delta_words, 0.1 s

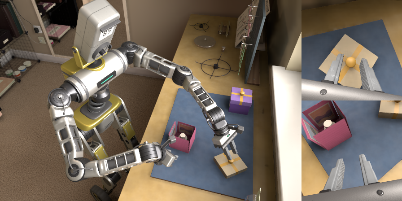R 49 949 623, 46 77 46, 71 0 -71, 30. L 319 980 637, 39 84 -39, -71 0 -71, 34. Base. Camera 1073, -3 70 71, 100 5 0

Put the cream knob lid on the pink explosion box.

R right 0 L right 3 down 6 near 3 tipright 1 B500500500
